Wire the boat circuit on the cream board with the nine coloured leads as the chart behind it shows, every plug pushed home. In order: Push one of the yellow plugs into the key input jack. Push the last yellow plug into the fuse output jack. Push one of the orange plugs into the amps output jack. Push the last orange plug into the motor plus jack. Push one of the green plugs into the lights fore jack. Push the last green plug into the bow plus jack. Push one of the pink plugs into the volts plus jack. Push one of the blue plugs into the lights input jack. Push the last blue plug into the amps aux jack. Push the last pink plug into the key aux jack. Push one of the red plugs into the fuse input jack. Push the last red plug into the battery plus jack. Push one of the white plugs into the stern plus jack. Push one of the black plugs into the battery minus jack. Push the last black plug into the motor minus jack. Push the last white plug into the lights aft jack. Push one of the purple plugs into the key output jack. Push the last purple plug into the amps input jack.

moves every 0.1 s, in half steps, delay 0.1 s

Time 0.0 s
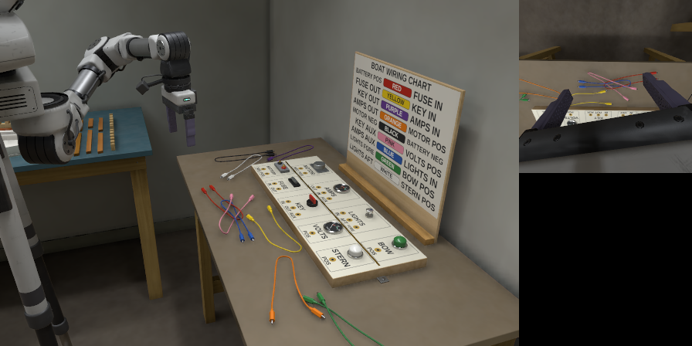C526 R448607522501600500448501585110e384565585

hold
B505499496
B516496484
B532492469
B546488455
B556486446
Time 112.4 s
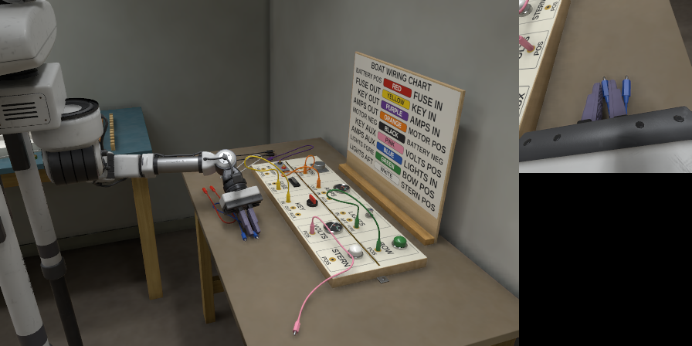C526 R494675509535562430411499455011e383634539

R500478500
R500448500504504502500e502464519
R498422499509508504500
R497406496518514509500
R495402493526520510500
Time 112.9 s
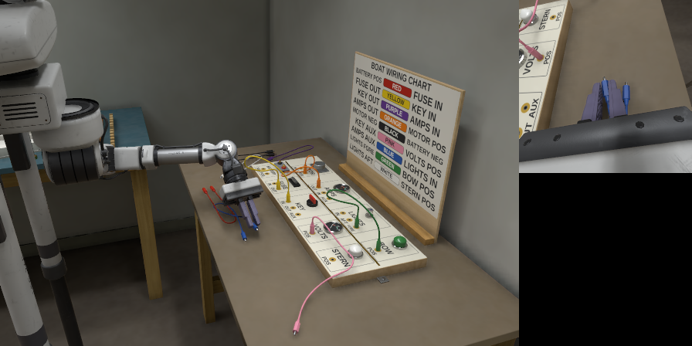C526 R493666509532565431410499457011e383628542

R494394490532526511500
R492388489536528513500e557376534
R490386489539530512500e557370525
R490386489541532511500
R489386490543532507500
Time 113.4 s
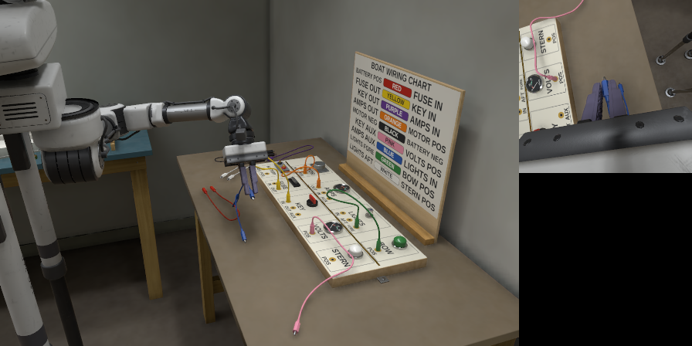C526 R492639508512584448403500476011e395600551

R489386490542530505500e545378493
R488388492543530503500e538384485
R488388492542530500500e535390477
R490388493543530498500e529396472
R489388495543530498500e520400467
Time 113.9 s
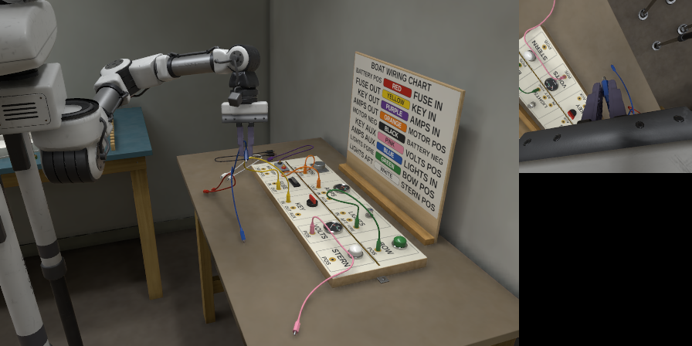C526 R489611506500598481400500503011e406571549

R489388495542532496500e513408464
R489388495542532491500
R489388495541530489500
R488390497541530489500e502450472
R492400498537526487500e507468481
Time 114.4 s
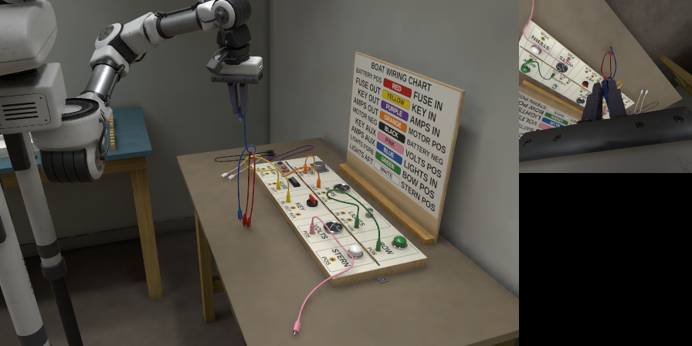C526 R486582505506598517404500529011e408549540

R494416499530522488500e508482488
R496440500522516491500e505488494
R496462500514510493500e505496498
hold
R500496500
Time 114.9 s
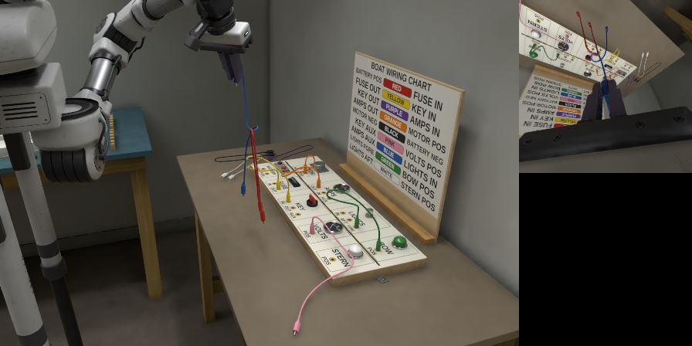C526 R485563505519591537411500545011e410544537

hold
hold
hold
hold
hold
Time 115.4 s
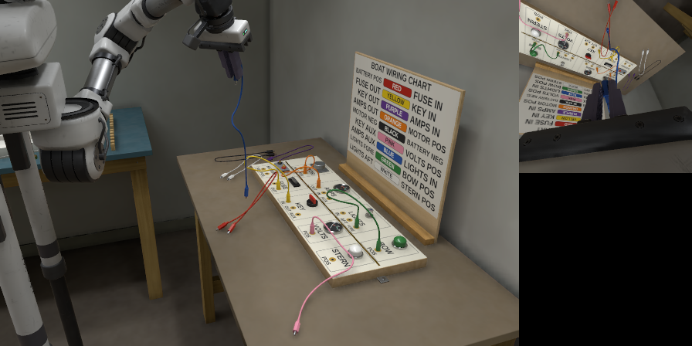C526 R485562505519590538411500546011e410544537

hold
hold
hold
hold
hold
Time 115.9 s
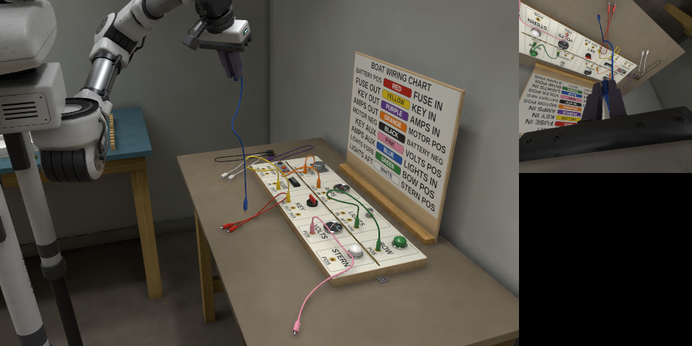C526 R485562505519590538411500546011e410544537

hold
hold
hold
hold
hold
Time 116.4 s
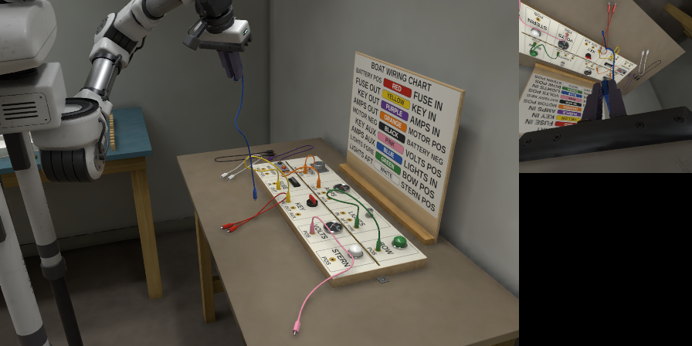C526 R485562505519590538411500546011e410544537

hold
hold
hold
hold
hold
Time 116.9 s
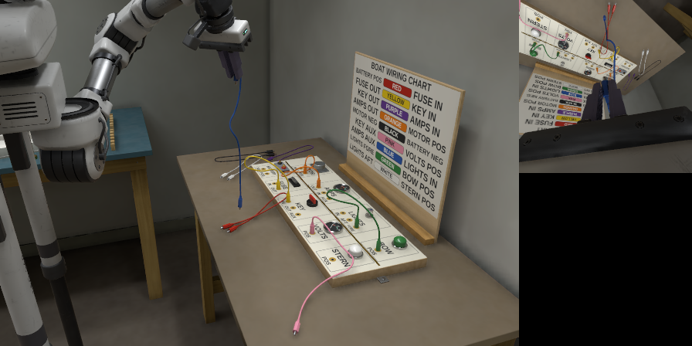C526 R485562505519590538411500546011e410544537

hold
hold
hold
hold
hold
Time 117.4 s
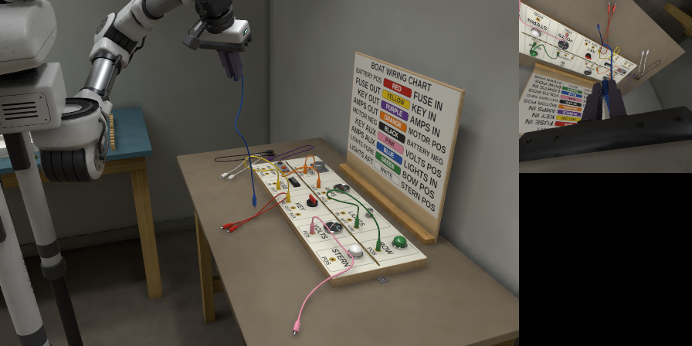C526 R485562505519590538411500546011e410544537

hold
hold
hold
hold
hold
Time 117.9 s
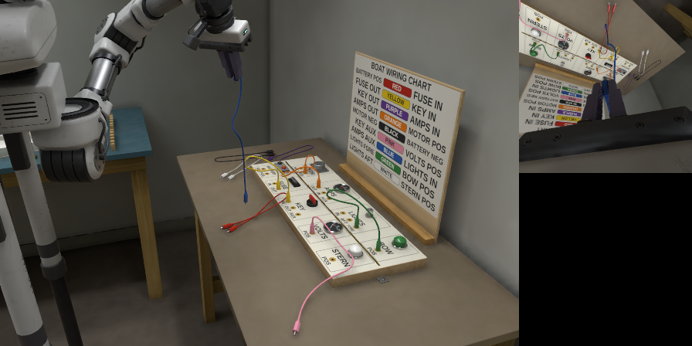C526 R485562505519590538411500546011e410544537

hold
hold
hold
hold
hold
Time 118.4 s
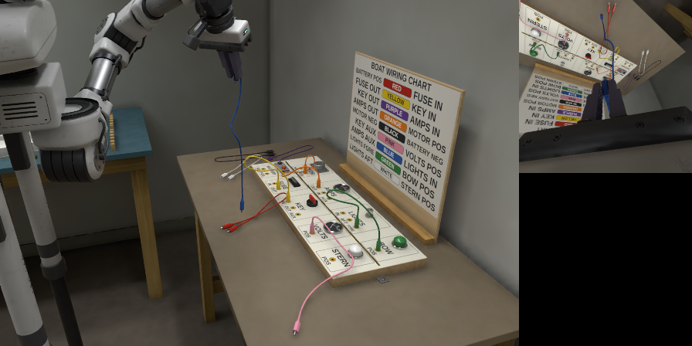C526 R485562505519590538411500546011e410544537

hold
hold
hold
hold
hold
